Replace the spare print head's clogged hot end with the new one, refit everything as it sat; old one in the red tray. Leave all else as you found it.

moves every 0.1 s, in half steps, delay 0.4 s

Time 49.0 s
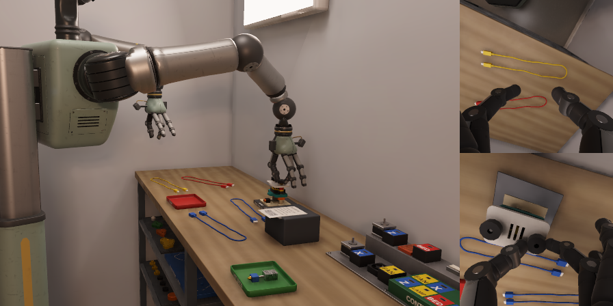C510 R544583606500600500575500434020t500480645i523579644m500518646r477578645e506482546 L425557689500600500437501578039t500529645i523398629m500472646r477397629e353466688

Rt500497500m500502500
R498498496500502500500
R498498496500538500500i500505498r500505498
R498498498500582500500t500498500i500513493m500501500r500513493
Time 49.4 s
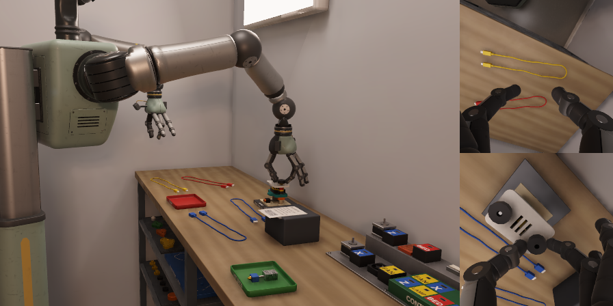C510 R544583606500600500589500455023t500479645i523579644m500520646r477578645e506480547 L425557689501600500437501578039t500529645i523398629m500472646r477397629e353466688

R498500498500606500500i500514492m500501500r500514492
R498500498500612500500i500513491m500501500r500513492
R498498496500614500500t500499500i500512491r500511492
R498498498500614500500i500509493r500509493
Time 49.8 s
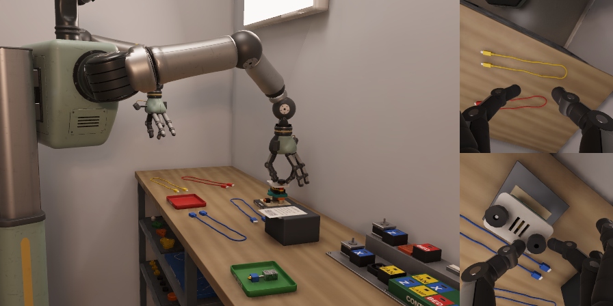C510 R544582606500600500573500432028t500476645i523584642m500522646r477583643e506482546 L425557689501600500437501578039t500529645i523398629m500472646r477397629e353466688

R498498498500612500500m500501500r500507494
R498500498500610500500i500503498e500510504
R498500496500612500500e498498506
R498496498500614500500e498500506
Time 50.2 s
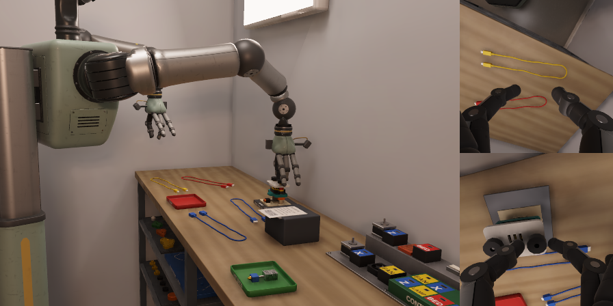C510 R544582606500600500497500400030t500475645i523600632m500523646r477597633e508488545 L425557689501600500437501578039t500529645i523398629m500472646r477397629e353466688

R498498498500612500500e497504508
R498500498500612500500i500501499e497502508
R498498498500612500500
R498498498500612500500e497504508
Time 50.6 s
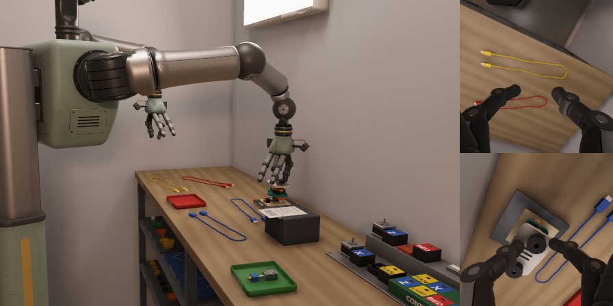C510 R544582606500600500424500435030t500475645i523602630m500524646r477601629e508488544 L425557689501600500437501578039t500529645i523398629m500472646r477397629e353466688

R498500496500610500500e495494512
R498496498500612500500i500502498
R498498498500612500500e497506510
R498500496500612500500t500501500r500501500e497504508
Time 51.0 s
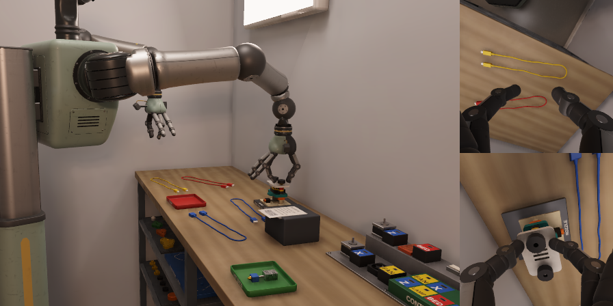C510 R544583606500600500401500512031t500475645i523601631m500524646r477602629e508489544 L425557689501600500437501578039t500529645i523398629m500472646r477397629e353466688

R498498498500612500500t500504500m500496500e498500506
R498498496502608500500t500505500i500502498
R498498498500574500500t500505500m500496500e500510504
R498500498500532500500t500501500m500499500
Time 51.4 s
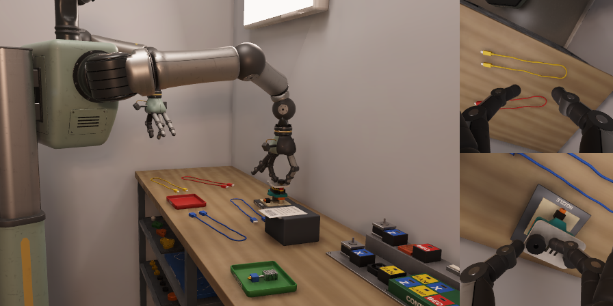C510 R544583606500600499443501582030t500475645i523601631m500524646r477602629e508488545 L425557689501600500437501578039t500529645i523398629m500472646r477397629e353466688

R498498500t500503499i500501499m500495499r500499501
Rt500507498i500499501m500489497r500496503
Rt500508497i500495504m500489496r500493506
Rt500508498i500493506r500494505
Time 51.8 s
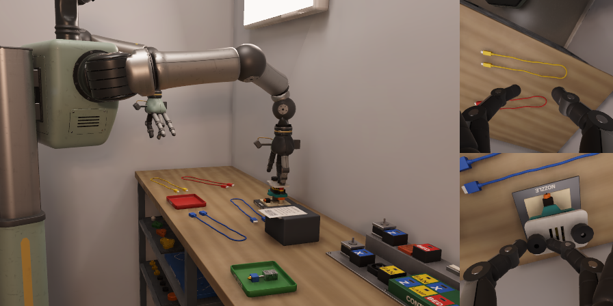C510 R544583606500600500493500600023t500479645i523601631m500520646r477603629e509489544 L425557689501600500437501578039t500529645i523398629m500472646r477397629e353466688

Rt500509498i500493506m500490497r500494505
Ri500493505r500494505
Rt500509497r500494505
R498498500m500489496
Rm500488496r500497502
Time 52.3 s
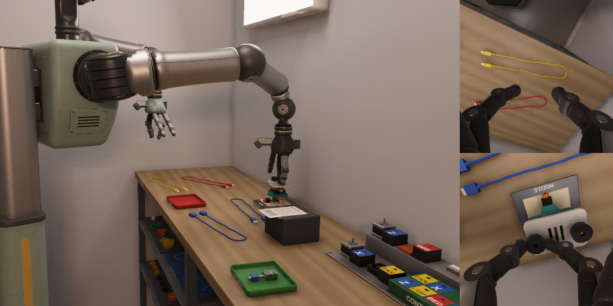C510 R544583606500600500493500600020t500480645i523595636m500517646r477596635e509489544 L425557689501600500437501578039t500529645i523398629m500472646r477397629e353466688

Rt500509496m500487495
R498498500500482500500t500511496m500485495
R498498500500440500500
R498496498500404500500m500486495e493480510
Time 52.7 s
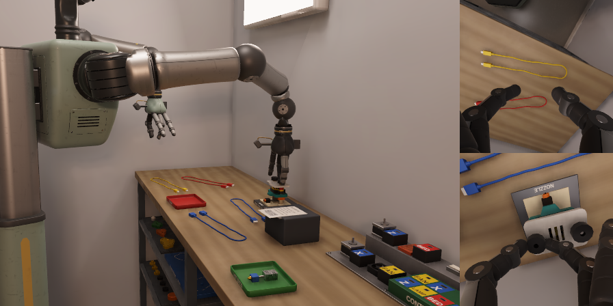C510 R544583606500600500493500600019t500480645i523586642m500518646r477589640e508489544 L425557689501600500437501578039t500529645i523398629m500472646r477397629e353466688

R498498498500392500500
R498498498500390500500
R498498500500388500500
R498498500500388500500e493490510
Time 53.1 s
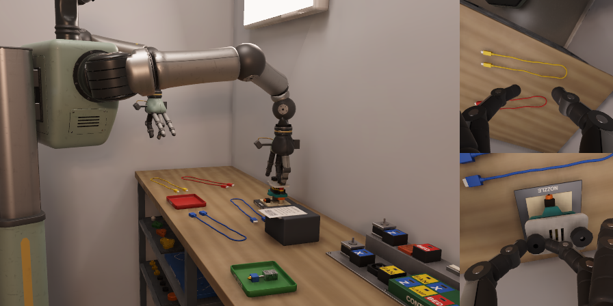C510 R544583606500600500464500593019t500480645i523586642m500517646r477587641e508487545 L425557689501600500437501578039t500529645i523398629m500472646r477397629e353466688

R498498498500388500500e498502504
R498498498502386500500e500506504
R498498500500388500500e498504506
R498498500500386500500
